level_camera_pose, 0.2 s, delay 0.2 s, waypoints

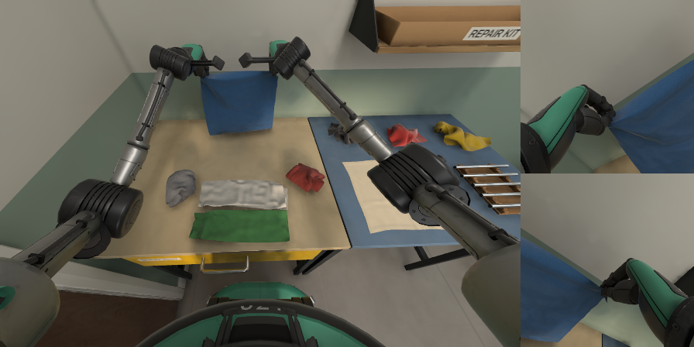R 44 251 624, -3 83 56, -3 -56 83, 0, tips 14 46 125, 22 53 126, 3 51 125, -13 47 122, -27 49 109. L -191 260 628, -1 83 56, 3 56 -83, 0, tips 14 -48 121, 24 -52 125, 4 -56 126, -13 -49 122, -28 -51 109. Base. Head 0 46. Camera 1303, 0 79 61, 100 0 0
R511563406497583556497444583000t500500500i500500500m500500500r500500500l500500500 L452565407499583556503556417000t500500500i500500500m500500500r500500500l500500500 B500500500 E500500

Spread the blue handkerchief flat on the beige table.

R511558412497584555497445584000t505534483i497479491m501492496 L452560415498583556503556417000t505480489i496514493m500509496r500499500l500499500
